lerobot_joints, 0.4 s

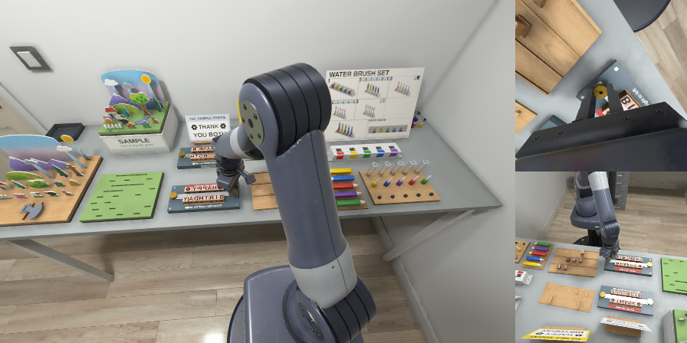R joints -28 39 94 0 47 -36, 442 204 45, 0 0 -100, -90 43 0, 23. Torso joints 486. Base. Camera 16 148 685, 62 -5 -78, -7 -100 0
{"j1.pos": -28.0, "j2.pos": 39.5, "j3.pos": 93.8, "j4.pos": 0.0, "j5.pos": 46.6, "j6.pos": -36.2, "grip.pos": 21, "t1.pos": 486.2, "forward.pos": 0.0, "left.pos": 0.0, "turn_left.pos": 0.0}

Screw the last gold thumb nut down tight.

{"j1.pos": -27.8, "j2.pos": 39.4, "j3.pos": 93.8, "j4.pos": 0.2, "j5.pos": 46.6, "j6.pos": 17.4, "grip.pos": 0, "t1.pos": 486.1, "forward.pos": 0.0, "left.pos": 0.0, "turn_left.pos": 0.0}
